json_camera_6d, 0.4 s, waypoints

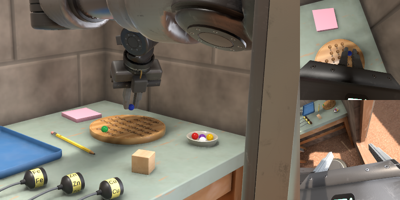R 585 -11 608, -49 47 73, 77 -16 62, 110. L -47 7 1142, -15 71 69, 96 -6 27, 13. Camera 360, 1 -97 -26
{"right": {"position": [0.585, -0.011, 0.608], "rotation": [-0.408, -0.867, 0.286, 0.771, -0.159, 0.617], "gripper": 0.110}, "left": {"position": [-0.047, 0.007, 1.142], "rotation": [-0.235, -0.705, 0.669, 0.961, -0.063, 0.270], "gripper": 0.013}}

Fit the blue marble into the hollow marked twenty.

{"right": {"position": [0.585, -0.010, 0.609], "rotation": [-0.407, -0.867, 0.286, 0.771, -0.158, 0.618], "gripper": 0.110}, "left": {"position": [-0.003, 0.008, 1.141], "rotation": [-0.322, -0.692, 0.646, 0.925, -0.084, 0.371], "gripper": 0.000}}
